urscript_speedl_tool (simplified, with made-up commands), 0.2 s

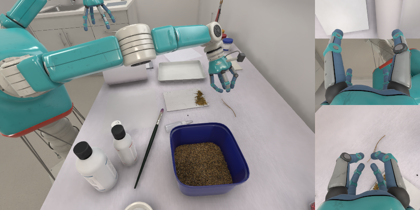R 244 381 485, 36 86 -37, -93 37 -5, 26, tips 0 -20 123, 19 0 123, 0 20 123, -19 0 123. L -288 182 783, 0 100 0, 69 0 -73, 126, tips 0 73 123, 73 0 123, 0 -73 123, -73 0 123. Camera 444, -6 68 73, 100 8 0

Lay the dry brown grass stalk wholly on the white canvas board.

right: speedl(in_tool([-0.006, 0.016, 0.034, 0.00, 0.00, 0.00]), a=5)
right: rq_move(201)
right: set_thumb([0.000, 0.000, 0.000])
right: set_index([0.000, 0.000, 0.000])
right: set_middle([0.000, 0.000, 0.000])
right: set_ring([0.000, 0.000, 0.000])
left: speedl(in_tool([0.000, 0.000, 0.000, 0.00, 0.00, 0.00]), a=5)
left: rq_move(0)
left: set_thumb([0.000, 0.000, 0.000])
left: set_index([0.000, 0.000, 0.000])
left: set_middle([0.000, 0.000, 0.000])
left: set_ring([0.000, 0.000, 0.000])
